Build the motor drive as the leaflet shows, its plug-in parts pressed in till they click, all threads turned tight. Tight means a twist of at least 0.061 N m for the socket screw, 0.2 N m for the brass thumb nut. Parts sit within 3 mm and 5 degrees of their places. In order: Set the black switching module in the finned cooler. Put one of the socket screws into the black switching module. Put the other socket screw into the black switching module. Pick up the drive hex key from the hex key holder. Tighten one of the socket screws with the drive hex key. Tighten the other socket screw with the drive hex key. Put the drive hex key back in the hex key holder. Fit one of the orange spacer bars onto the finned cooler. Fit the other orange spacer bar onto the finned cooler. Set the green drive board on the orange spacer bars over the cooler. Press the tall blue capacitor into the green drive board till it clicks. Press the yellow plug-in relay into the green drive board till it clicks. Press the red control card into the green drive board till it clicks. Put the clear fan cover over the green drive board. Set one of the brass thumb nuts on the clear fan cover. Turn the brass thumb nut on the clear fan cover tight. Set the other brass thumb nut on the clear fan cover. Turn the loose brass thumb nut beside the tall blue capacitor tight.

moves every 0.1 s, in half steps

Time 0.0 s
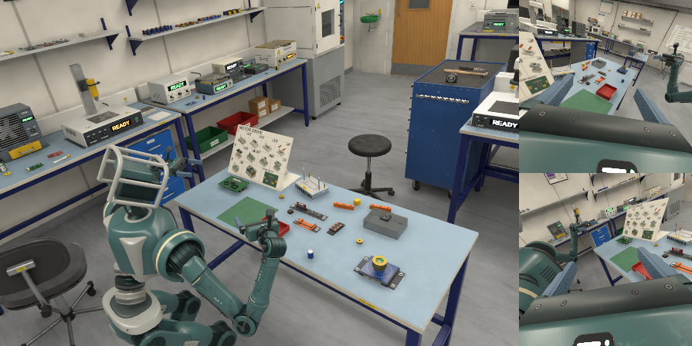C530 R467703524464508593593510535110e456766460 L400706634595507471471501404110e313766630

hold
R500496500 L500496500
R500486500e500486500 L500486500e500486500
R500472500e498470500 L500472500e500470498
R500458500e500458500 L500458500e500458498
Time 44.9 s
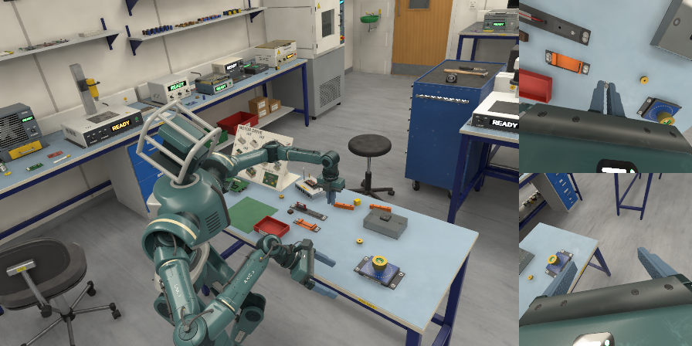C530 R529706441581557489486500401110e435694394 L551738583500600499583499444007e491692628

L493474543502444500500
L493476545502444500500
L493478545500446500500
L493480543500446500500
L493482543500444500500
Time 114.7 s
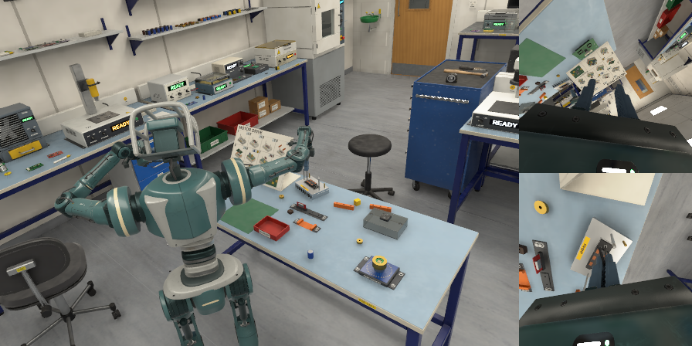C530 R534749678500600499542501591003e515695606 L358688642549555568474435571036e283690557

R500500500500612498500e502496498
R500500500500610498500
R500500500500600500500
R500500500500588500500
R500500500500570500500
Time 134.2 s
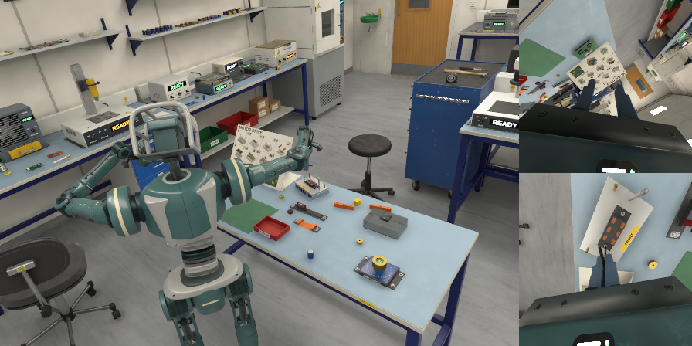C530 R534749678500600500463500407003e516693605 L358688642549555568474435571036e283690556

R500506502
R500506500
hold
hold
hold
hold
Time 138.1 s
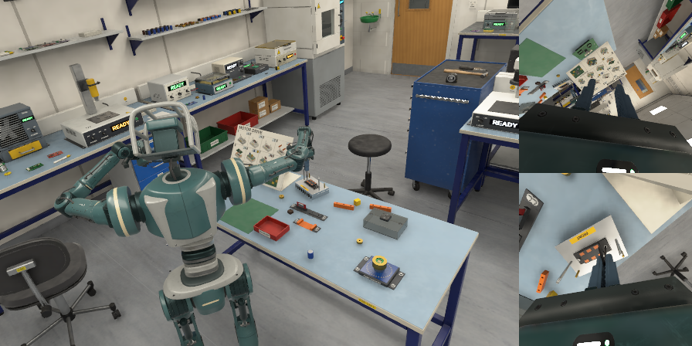C530 R534750678500600500475500597003e516694606 L358688641549554568474435571036e283690556

R500506500500528500500
R500506500500550500500
R500506500500540500500
R500506502500518500500
hold
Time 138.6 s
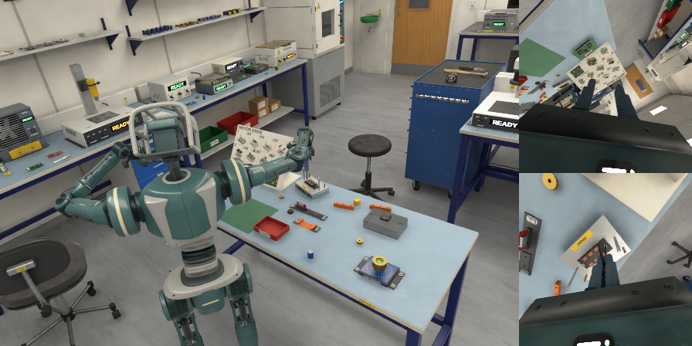C530 R534750678500600500499500600003e516694606 L358688641549554568474435571036e283690556

hold
hold
R500506500500528500500
R500506500500550500500
R500506500500540500500
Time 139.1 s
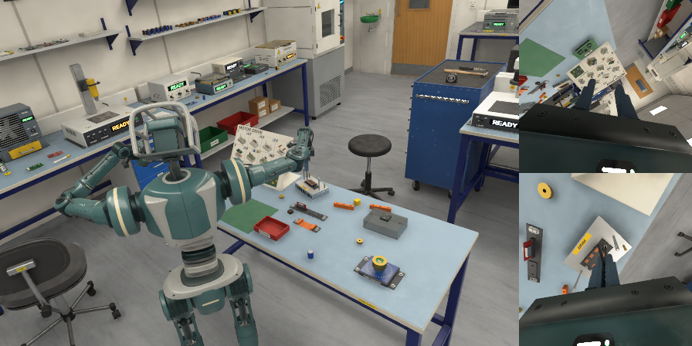C530 R534750678500600500517500599003e516694606 L358688642549554568474435571036e283690556

hold
hold
hold
hold
R500506502500528500500
R500506502500552500500
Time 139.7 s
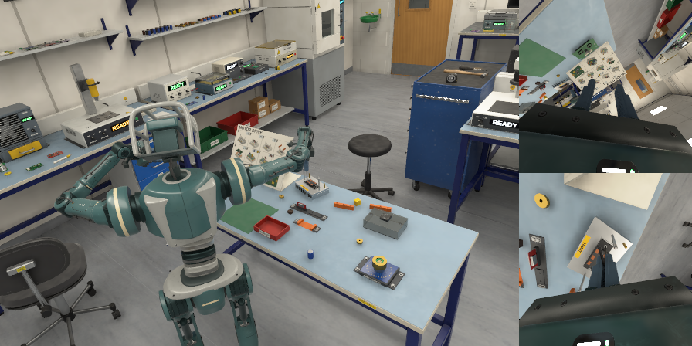C530 R534750678500600500529500596003e516695605 L358688641549554568474435571036e283690556

R500506502500542500500
R500506500500518500500
hold
hold
hold
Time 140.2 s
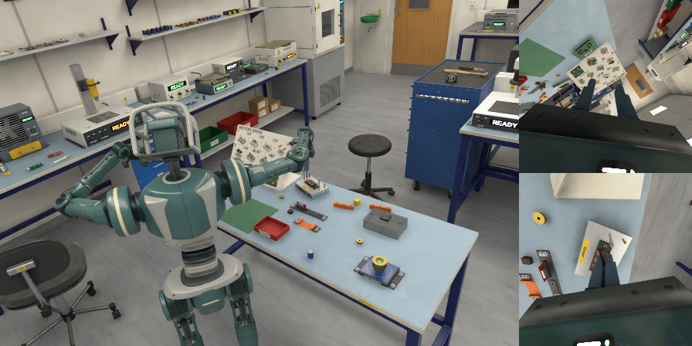C530 R534750678500600501546500589003e516695605 L358688641549554568474435571036e283690556

R498506502498530500500
R498506502498552500500
R500506502500542500500
R500506500500518500500
hold
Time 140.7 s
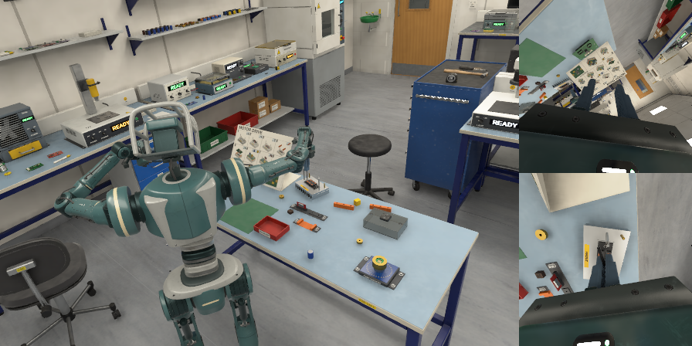C530 R534750678500600501566500575003e516695605 L358688641549554568474435571036e283690556

hold
hold
R500502500500492500500
R500500500498480500500
R500498502498480500500
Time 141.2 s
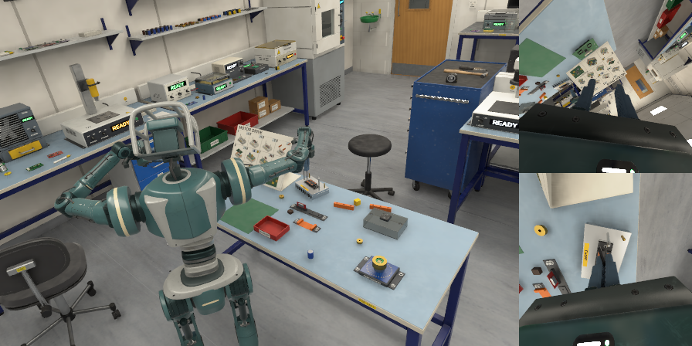C530 R534750678500600500559500581003e516695605 L358688642549555568474435571036e283690556

R500498500500486500500
R500496500
R500492500
R500490502
R500490500
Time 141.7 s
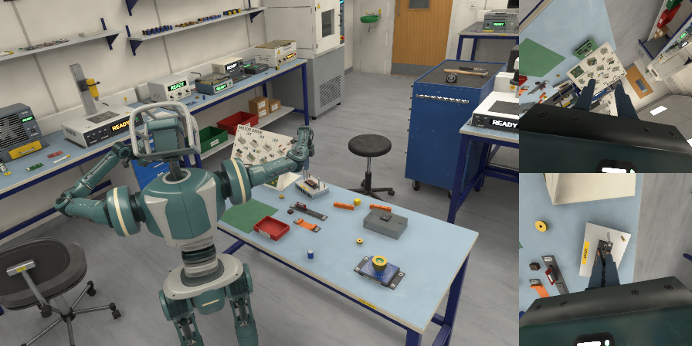C530 R534748678500600500556500583003e516695605 L358688642549555568474435571036e283690556

R500494500
hold
hold
hold
R500490500500482500500
R500482500500460500500
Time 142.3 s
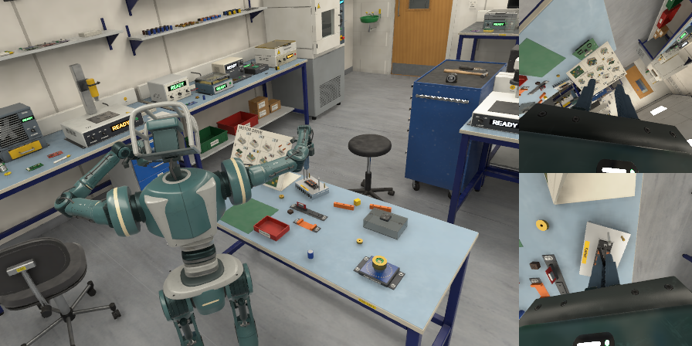C530 R534747678500600500552500585003e516694605 L358688642549555568474435571036e283690556

R500482498500438500500e505488497
R500486498500422500500e505488495
R503492495500406500500e507492493
R504498491500392500500e510496492
R507500487500386500500e513496486
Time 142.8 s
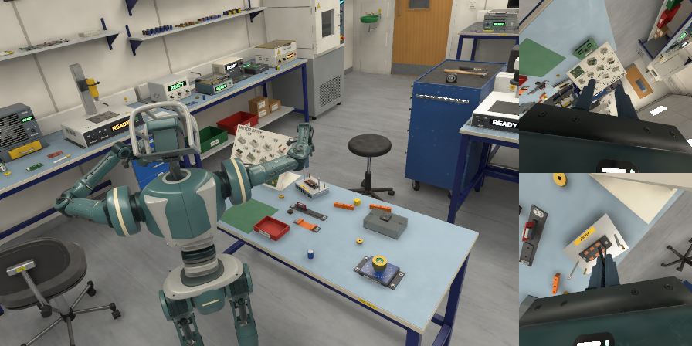C530 R535744678500600500491500600003e517692604 L358688642549555568474435571036e283690556

R510500484500386500500e516496481
R510500480500386500500e519496479
R513500476498384500500e519490477
R514498474500384500500
R514498472500386502500
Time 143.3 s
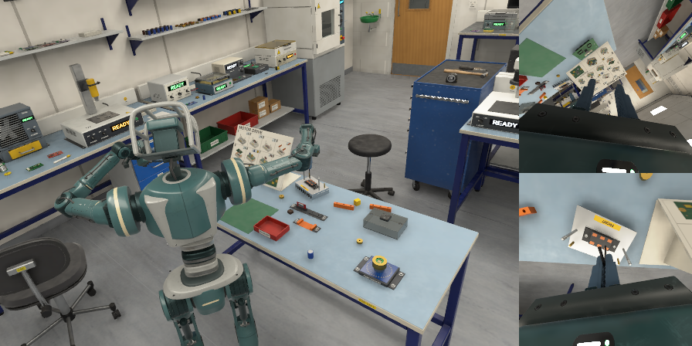C530 R537744673501600500410501544003e522690598 L358688642549555568474435571036e283690556

R514498472500386502500
R516498473500384500500
R515498475500384500500
R514498474500384500500
R511500478500384500500
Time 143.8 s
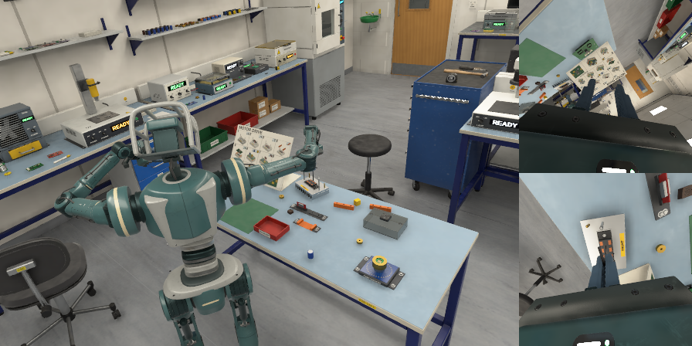C530 R541743666500600500416500445003e527687591 L358688642549555568474435571036e283690556

R510500480500386500500
R507500485500386500500
R506500489500386500500
R503504495500396500500
R503510496500410500500
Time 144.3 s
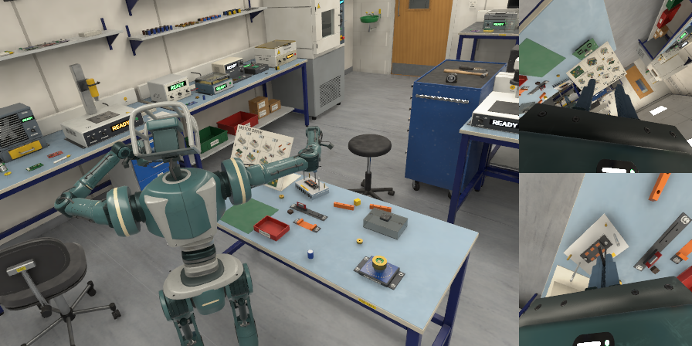C530 R543744661500600500511500401003e529685588 L358688642549555568474435571036e283690556

R500516498500428500500
R500518500500448500500
R500512502500472500500
R500504500500490500500
R500500500
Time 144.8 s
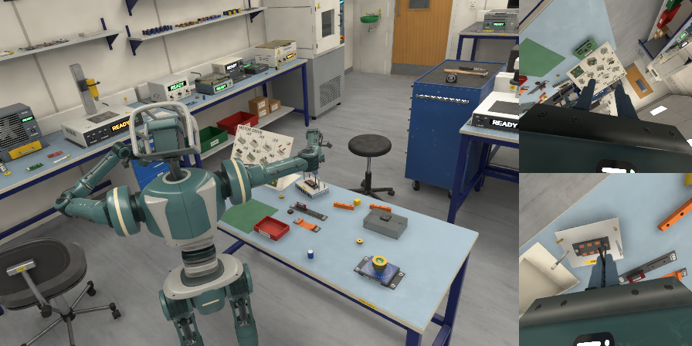C530 R543747661500600500549500413003e529686588 L358688642549555568474435571036e283690556

hold
hold
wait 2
R501504496500498500500
R501510494
R501512496
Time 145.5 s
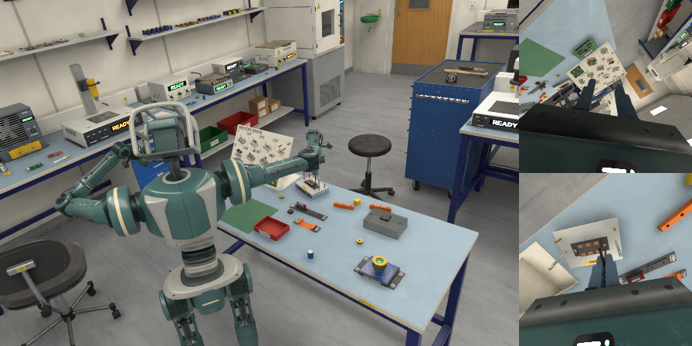C530 R543748660500600500550500413003e529686587 L358688642549555568474435571036e283690556

R500510500
R500506500
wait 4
R500502500
R500498500
R500498502
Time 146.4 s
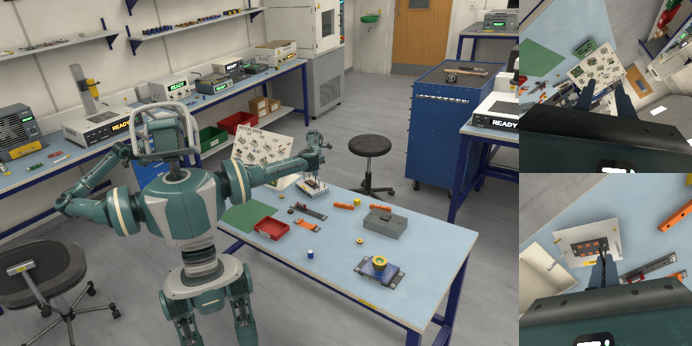C530 R543748660500600500550500413003e529686587 L358688642549555568474435571036e283690556

R499496504
hold
R500500502
R500504500
R500506500
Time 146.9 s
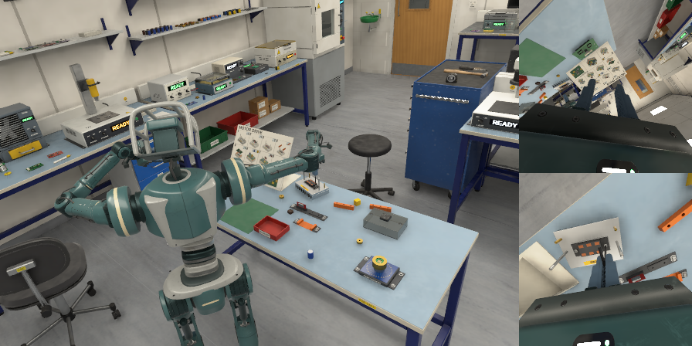C530 R543748661500600500549500413003e529686588 L358688642549555568474435571036e283690556

R500506500
R500506500
hold
hold
hold
R500502500500518500500
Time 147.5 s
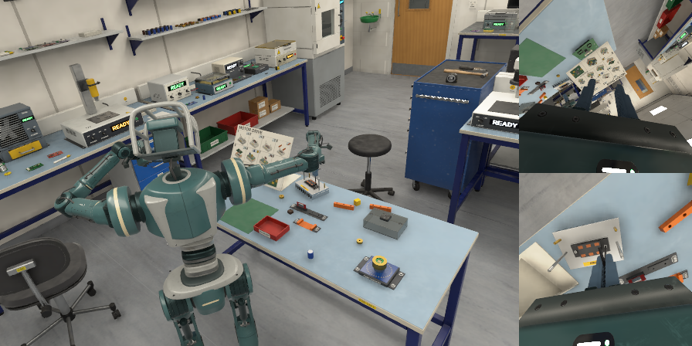C530 R543749661500600500549500413003e529686588 L358688642549555568474435571036e283690556

R500500500500540500500
R500500500500562500500
R500500500500578500500
R500500500500596500500
R500500500500608500500
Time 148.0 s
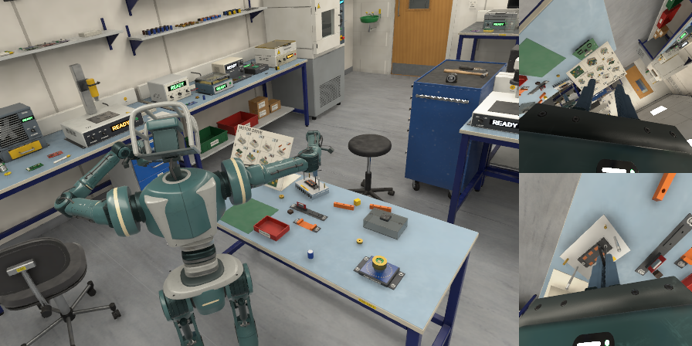C530 R543749661500600500493500400003e529686587 L358688642549555568474435571036e283690556

R500500500500614500500
R500500500500616500500
R500500500500616500500
R500500500500616500500
R500500500500618500500
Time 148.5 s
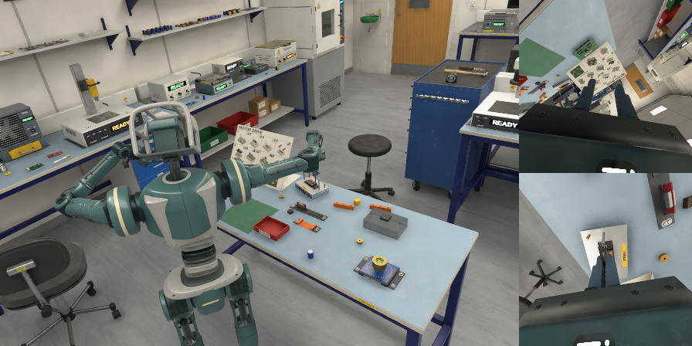C530 R543749661500600500411500454003e529687587 L358688642549555568474435571036e283690556

R500500500500618500500
R500500500500616500500
R500500500500616500500e502492498
R500500500500616500500
R500500500500616500500
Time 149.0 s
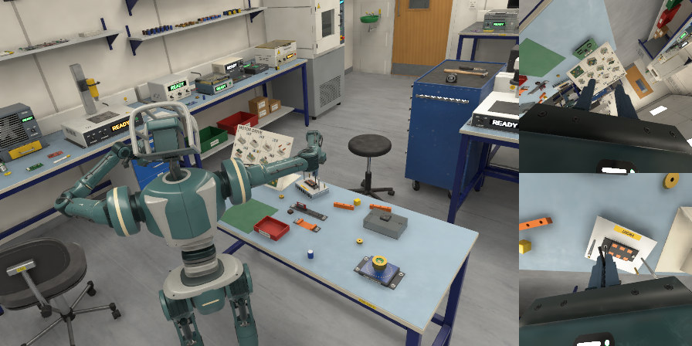C530 R543749661500600500411500545003e529686588 L358688642549555568474435571036e283690556

R500500500500616500500
R498500500502616500500
R498500500500616500500
R500500500500616500500
R500500500500616500500
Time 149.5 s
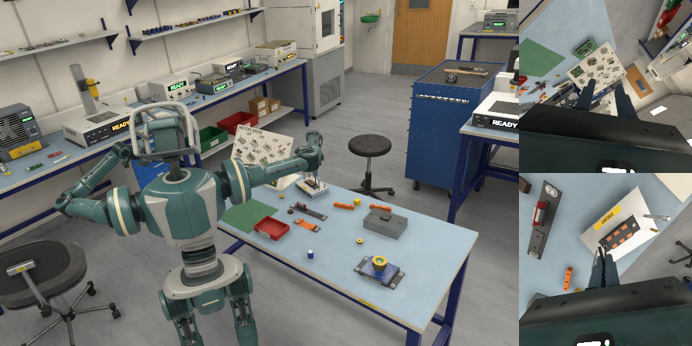C530 R543749661500600500504500600003e529686588 L358688642549555568474435571036e283690556

R500500500500616500500
R500500500500616500500
R500500500500614500500
R498500500500606500500
R500500500500592500500
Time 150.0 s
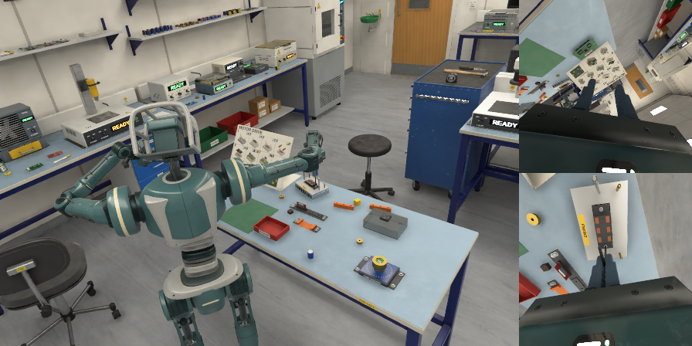C530 R543749661500600500587500550003e529686588 L358688642549555568474435571036e283690556

R500500500500572500500
R500500500500552500500
R500500500500522498500
R500498500500496500500
R500494500500490500500
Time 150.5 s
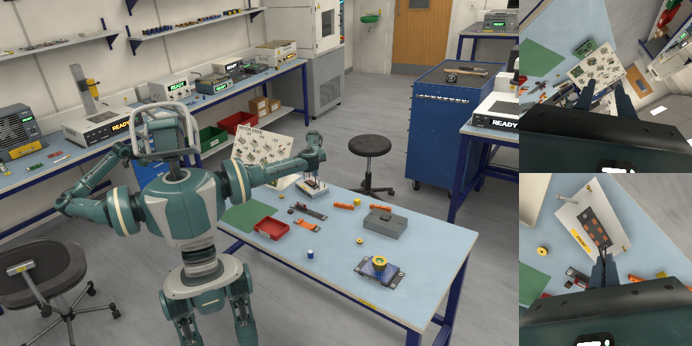C530 R543749661500600500599500517003e529686588 L358688642549555568474435571036e283690556

R500492500500492500500
R500494500500480500500
R500498500500462500500
R500500500500442500500
R500500500500426500500
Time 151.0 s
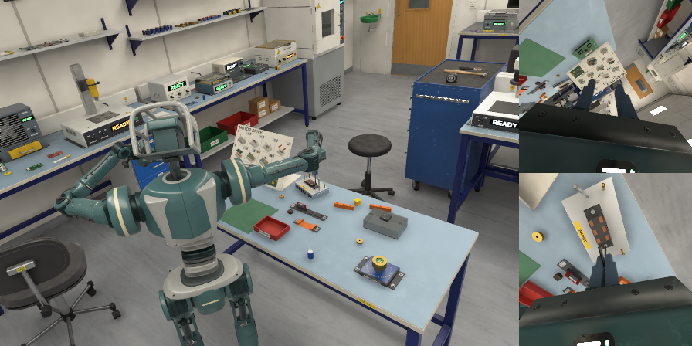C530 R543748661500600500591500542003e529686587 L358688642549555568474435571036e283690556

R500500500500410500500
R500500500500398500500
R500500500500390500500
R500500500500390500500
R500500500500390500500
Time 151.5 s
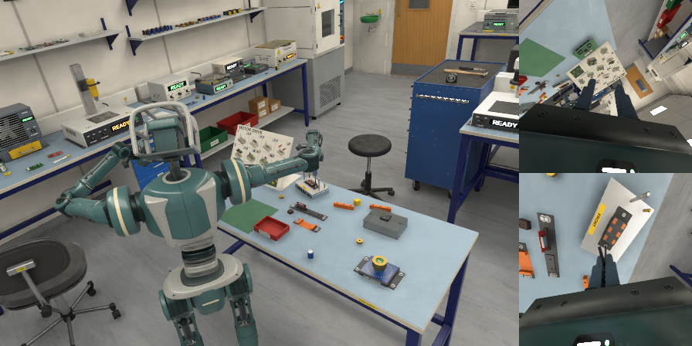C530 R543748661500600500523500597003e529686587 L358688642549555568474435571036e283690556

R500500500500390500500
R500500500500390500500
R500500500500390500500
R500500500498390500500
R500500500498390500500
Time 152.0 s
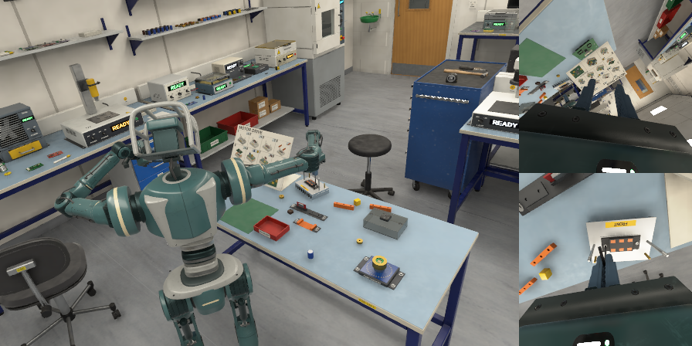C530 R543748661500600500432500573003e529686587 L358688642549555568474435571036e283690556

R500500502500390500500e502496502
R500500500500390500500
R500498500500390500500
R500500500498390500500
R500500500500390500500
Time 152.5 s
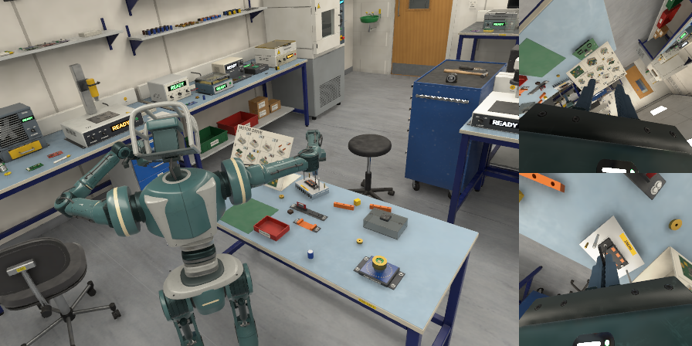C530 R543748661500600500400500493003e529686587 L358688642549555568474435571036e283690556

R500500500500390500500
R500500500500390500500
R500500500500390500500
R500500500500390500500
R500500500500390500500
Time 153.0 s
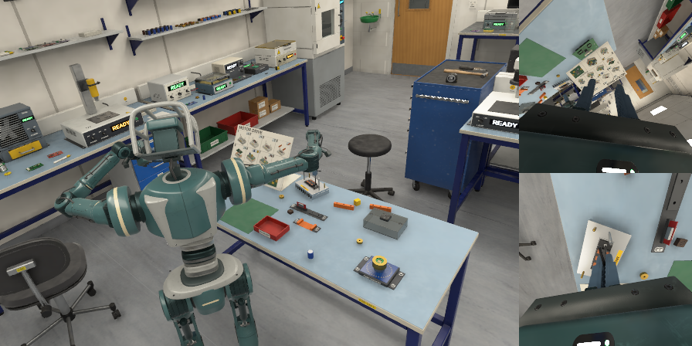C530 R543748661500600500459500409003e529686587 L358688642549555568474435571036e283690556

R500500500500390500500
R500500500500392500500
R500500500500402500500
R500500500500414500500
R500500500500432500500
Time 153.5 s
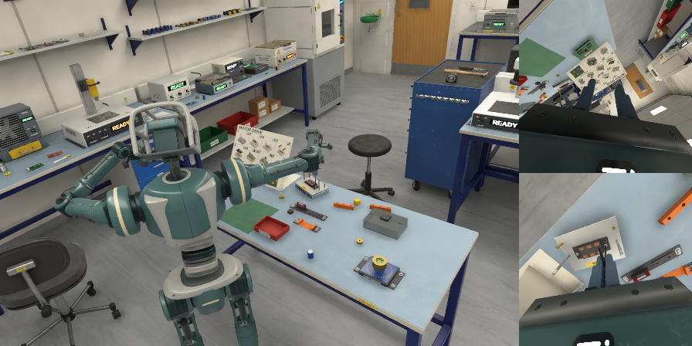C530 R543748661500600500540500408003e529686587 L358688642549555568474435571036e283690556

R500500500500450500500
R500500500500472500500
hold
hold
R500502500
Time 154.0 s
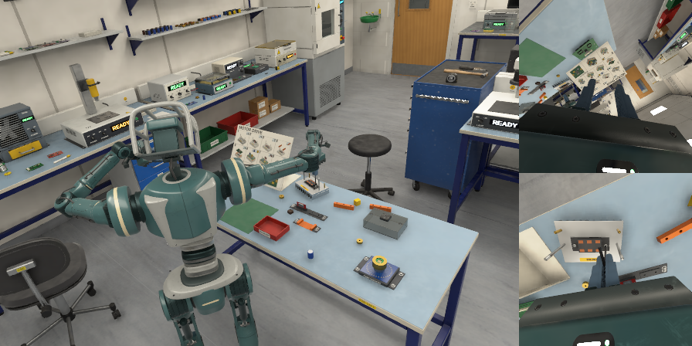C530 R543748661500600500566500425003e529686587 L358688642549555568474435571036e283690556

hold
R500504500
R500506500
R500506500
R500506500
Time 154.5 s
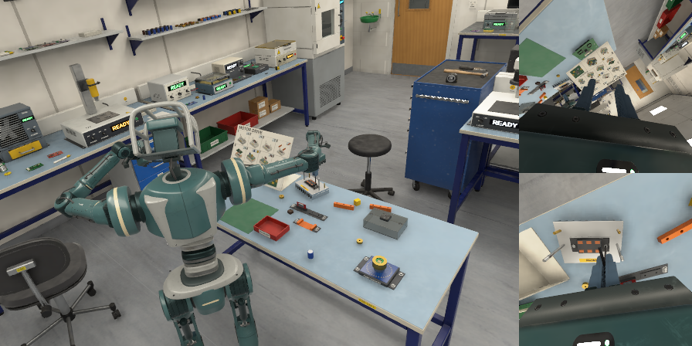C530 R543749661500600500566500424003e529687587 L358688642549555568474435571036e283690556

hold
R500502500
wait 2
R500502500500518500500
R500500500500538500500
R500500500500558500500
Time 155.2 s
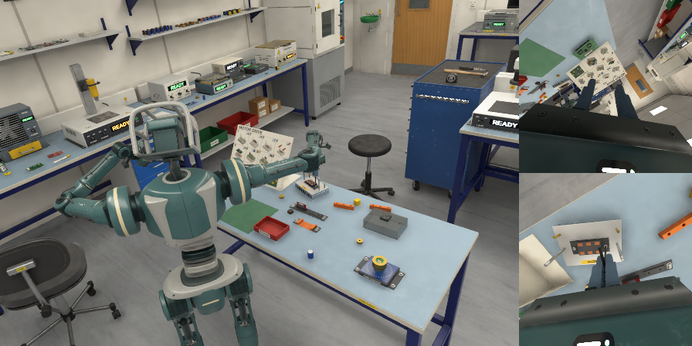C530 R543749661500600500559500419003e529687587 L358688642549555568474435571036e283690556

R500500500500576500500
R500500500500594500500
R500500500500604500500
R500500500500610500500
R500500500500612500500
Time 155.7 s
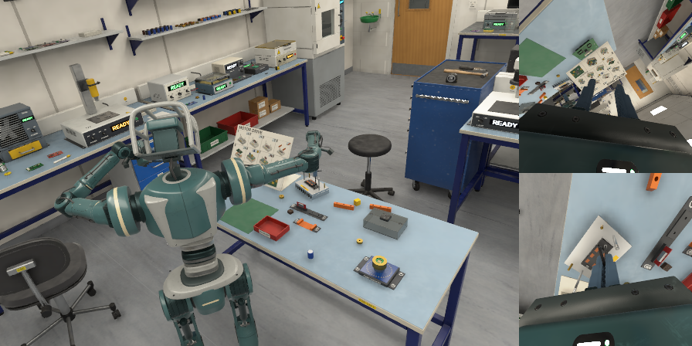C530 R543749661500600500476500403003e529687587 L358688642549555568474435571036e283690556

R500500500500612500500
R500500500500612500500
R500500500500612500500
R500500500500610500500
R500500500500610500500
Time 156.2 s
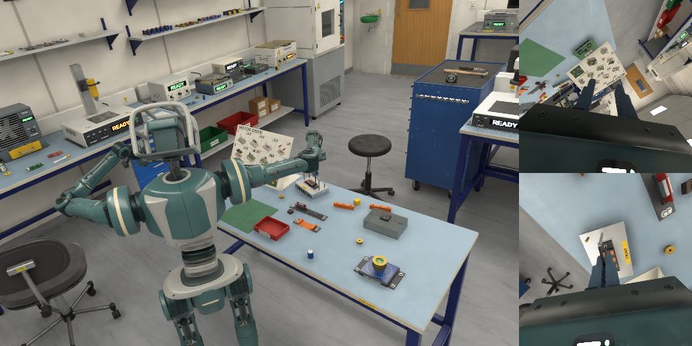C530 R543749661500600500405500467003e529687588 L358688642549555568474435571036e283690556

R500500500500612500500
R500500500502612500500
R500500500502612500500
R500500500500612500500
R500500502500612500500
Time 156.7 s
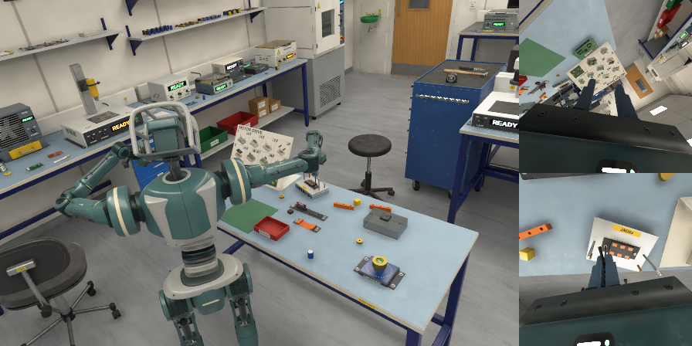C530 R543749661500600500416500554003e529687588 L358688642549555568474435571036e283690556

R500500500500612500500
R500500500502610500500
R500500500502610500500
R500500500500612500500
R500500502500612500500
